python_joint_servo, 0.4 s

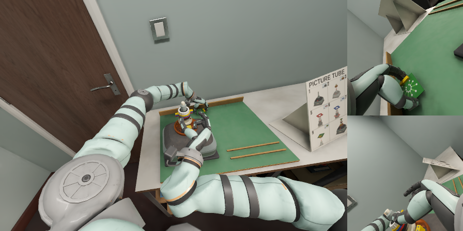R joints 92 -2 -81 106 27 -133 -130, 391 238 1038, 52 85 12, 85 -52 0, 32, tips 13 9 104, 13 70 105, 5 37 63. L joints 83 62 -90 47 -54 51 111, 675 388 795, 0 0 -100, -79 61 0, 51, tips 13 -7 105, 20 -71 106, 6 -71 105. Torso joints 169. Base. Head 44 32. Camera 176 65 1292, 48 58 -65, 67 -72 -15
right.servo_j([1.613, -0.040, -1.408, 1.853, 0.469, -2.316, -2.269])
right.gripper.move(0.032)
right.move_thumb(0.013, 0.009, 0.104)
right.move_index(0.013, 0.070, 0.105)
right.move_middle(0.005, 0.037, 0.063)
left.servo_j([1.451, 1.085, -1.579, 0.820, -0.937, 0.886, 1.930])
left.gripper.move(0.051)
left.move_thumb(0.013, -0.007, 0.105)
left.move_index(0.020, -0.071, 0.106)
left.move_middle(0.006, -0.071, 0.105)
torso.move(0.169)
base.move(0.000, 0.000, 0.000)
head.move(0.761, 0.555)

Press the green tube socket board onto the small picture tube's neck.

right.move_thumb(0.013, 0.008, 0.104)
right.move_middle(0.005, 0.036, 0.063)
left.servo_j([1.515, 1.119, -1.586, 0.831, -0.962, 0.991, 1.873])
left.gripper.move(0.036)
left.move_thumb(0.014, -0.021, 0.104)
left.move_index(0.020, -0.064, 0.105)
left.move_middle(0.005, -0.064, 0.104)
head.move(0.759, 0.554)
